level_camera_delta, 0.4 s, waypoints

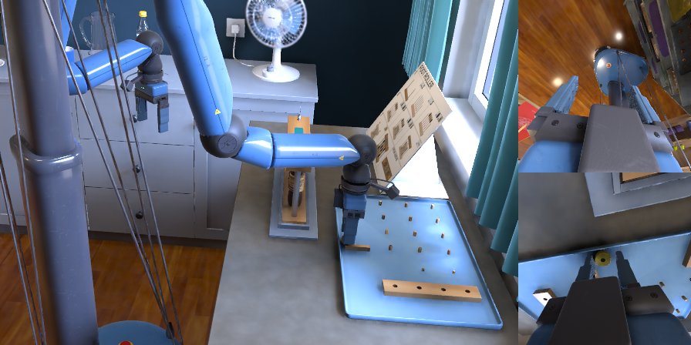R 252 801 1213, -1 100 0, 7 0 100, 41. L -273 687 1575, 0 100 0, 68 0 -73, 94. Base. Camera 832, 2 47 88, 100 -4 0

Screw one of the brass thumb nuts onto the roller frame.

R501503511500500500500 L500500500 B500500500
